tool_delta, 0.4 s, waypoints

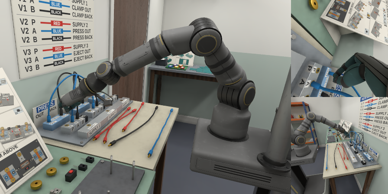R -261 303 714, -39 74 55, -79 4 -61, 0, tips 10 33 104, 15 40 104, 5 37 59. Base. Camera 402, 2 31 95, 100 -7 0

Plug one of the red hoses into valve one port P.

R497497492500506503500t501499499i501505501m500500500
